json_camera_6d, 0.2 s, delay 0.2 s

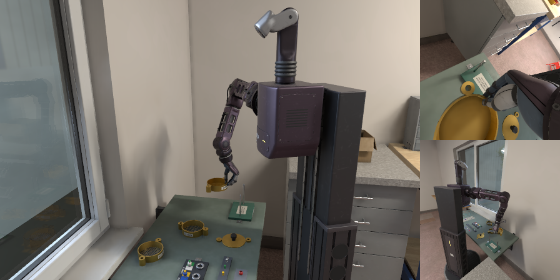R 85 204 1480, -33 91 24, 94 32 12, 0, tips 13 34 105, 18 45 106, 3 45 105, -10 39 102, -24 40 91. Base. Camera 776, -2 -96 -28
{"arm": {"position": [0.085, 0.204, 1.480], "rotation": [-0.028, -0.268, 0.963, 0.942, 0.315, 0.115], "gripper": 0.000, "thumb": [0.013, 0.034, 0.105], "index": [0.018, 0.045, 0.106], "middle": [0.003, 0.045, 0.105], "ring": [-0.010, 0.039, 0.102], "little": [-0.024, 0.040, 0.091]}, "base": [0.000, 0.000, 0.000]}

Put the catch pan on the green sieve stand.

{"arm": {"position": [0.144, 0.178, 1.488], "rotation": [-0.323, -0.249, 0.913, 0.895, 0.234, 0.380], "gripper": 0.000, "thumb": [0.014, 0.046, 0.101], "index": [0.017, 0.037, 0.103], "middle": [0.003, 0.043, 0.104], "ring": [-0.011, 0.038, 0.102], "little": [-0.024, 0.040, 0.091]}, "base": [0.000, 0.000, 0.000]}
